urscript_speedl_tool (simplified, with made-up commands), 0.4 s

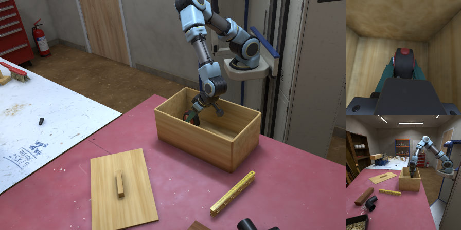R 10 835 1166, -42 83 36, 64 0 76, 32. Camera 896, -5 57 82, 100 8 0

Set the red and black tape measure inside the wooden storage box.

speedl(in_tool([-0.024, 0.001, 0.038, 0.00, 0.00, 0.00]), a=5)
rq_move(253)
